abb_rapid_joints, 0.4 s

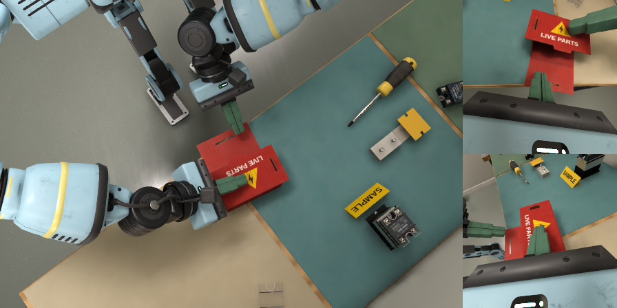R joints -45 130 44 103 -8 24 -92, 527 -158 76, 20 79 -57, 97 -24 0, 0. L joints 121 -5 -115 114 -140 84 121, 431 -90 42, 72 -14 -68, -20 -98 0, 0. Torso joints 417. Base. Camera 611 -236 894, -16 12 -98, 60 80 0
T_ROB_R: MoveAbsJ [-44.8,130.2,44.1,103.4,-7.8,24.5,-92.1], vmax, fine, tool0;
T_ROB_R: g_MoveTo 0.0;
T_ROB_L: MoveAbsJ [121.3,-5.1,-115.3,113.9,-140.0,84.4,120.7], vmax, fine, tool0;
T_ROB_L: g_MoveTo 0.2;
Set_torso [417.0];
Set_base [0.0,0.0,0.0];

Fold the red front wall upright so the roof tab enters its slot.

T_ROB_R: MoveAbsJ [-44.6,130.4,43.9,103.4,-7.8,24.4,-91.9], vmax, fine, tool0;
T_ROB_R: g_MoveTo 0.4;
T_ROB_L: MoveAbsJ [113.3,-15.7,-116.7,108.5,-145.0,92.5,124.7], vmax, fine, tool0;
T_ROB_L: g_MoveTo 0.0;
Set_torso [415.8];
